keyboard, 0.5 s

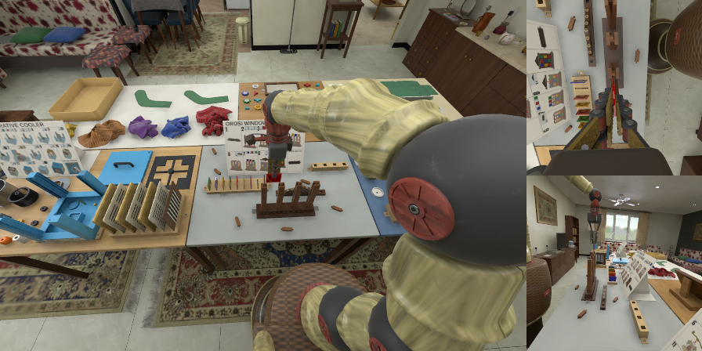R 42 588 436, 0 100 0, 5 0 -100, 3. Base. Camera 915, 0 81 58, 100 0 0

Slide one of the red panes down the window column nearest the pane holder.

> a1 f44 l1 x2
